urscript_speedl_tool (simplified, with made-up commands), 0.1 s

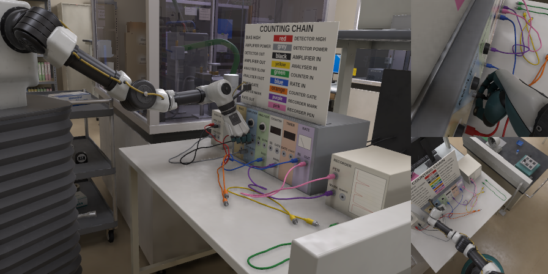R 162 374 1298, 23 80 55, 42 43 -80, 3, tips 16 34 106, 18 58 109, 7 45 63, -10 43 56, -22 42 51. Base. Camera 1266, 1 27 96, 100 -3 0

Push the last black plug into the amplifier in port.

speedl(in_tool([0.000, 0.000, 0.000, 0.00, 0.00, 0.00]), a=5)
rq_move(226)
set_thumb([0.001, -0.036, 0.002])
set_index([-0.001, 0.041, -0.004])
set_middle([0.000, -0.003, 0.022])
set_ring([0.002, -0.003, 0.012])
set_little([0.003, -0.010, 0.020])
set_base([0.000, 0.000, 0.00])
